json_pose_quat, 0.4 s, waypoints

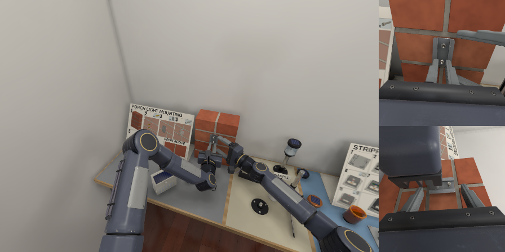R 677 86 183, 52 85 0, 0 1 100, 78. L 679 119 164, 100 9 0, 9 -100 -1, 14. Base. Camera 57 29 746, 76 27 -59, 33 -94 0
{"right": {"position": [0.677, 0.086, 0.183], "rotation": [0.192, 0.190, 0.683, 0.679], "gripper": 0.078}, "left": {"position": [0.679, 0.119, 0.164], "rotation": [0.034, -0.707, -0.029, -0.705], "gripper": 0.014}, "base": [0.000, 0.000, 0.000]}

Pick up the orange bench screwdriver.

{"right": {"position": [0.638, 0.046, 0.180], "rotation": [0.185, 0.269, 0.655, 0.682], "gripper": 0.074}, "left": {"position": [0.662, 0.119, 0.165], "rotation": [0.034, -0.707, -0.029, -0.706]}}
